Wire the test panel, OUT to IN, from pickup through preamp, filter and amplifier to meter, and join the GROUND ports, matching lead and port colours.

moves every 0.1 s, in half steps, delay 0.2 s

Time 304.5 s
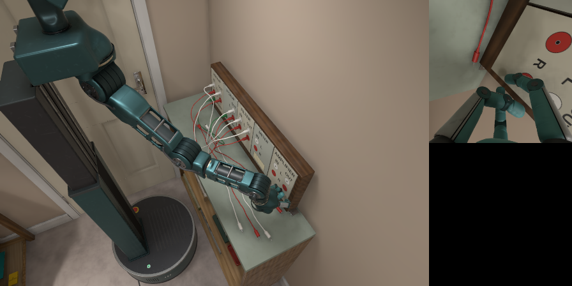C550 R563725365570564532558423527026t500530606i515509653m485509652e474670381

R500504500
R500516500e500516500
R500532500e500534500
R500548500e500546500
R500552500e500546500
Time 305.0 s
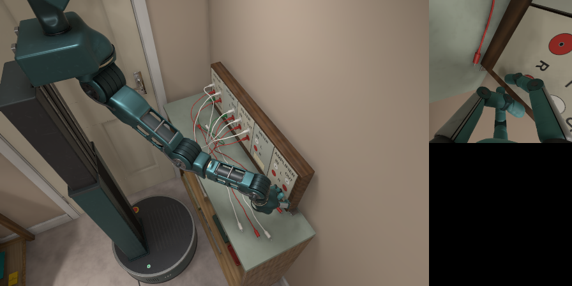C550 R563727365570564532559424527026t500530606i515509653m485509652e474670381

R500552500e500544500
R500542500e500544500
R500526500e500540500
hold
hold
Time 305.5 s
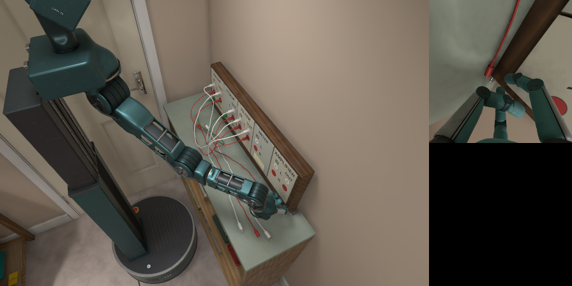C550 R563739365570564532559423527026t500530606i515509653m485509652e474682381

hold
hold
hold
R503514503
R506526504
R506532504
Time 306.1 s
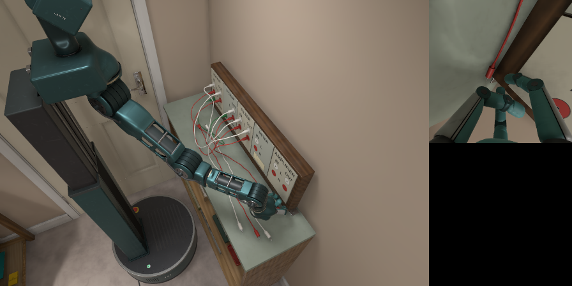C550 R563740365570564532559423527026t500530606i515509653m485509652e474685381

R505530502
R503524501
R497518499
R489514496
R484512494
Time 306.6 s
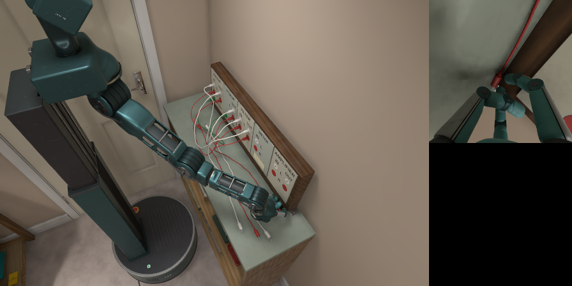C550 R564747366570564532558423527026t500530606i515509653m485509652e476682381

R478510490
R474506490i499499499
R470506487m503498499
R471504489i496498497m504498499
R475498489i494497497m505497498
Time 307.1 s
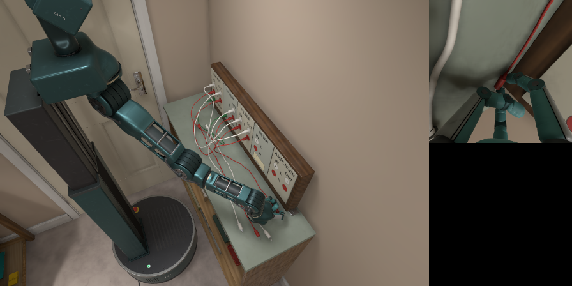C550 R561748364570564532558423527029t500530606i517510653m483510653e473686381

R481488493i493496496m505497498
R491474495i494496498m505497498
R499466498i500500501m499500500
R501476502i503502502m497502501
R501490502i504503502
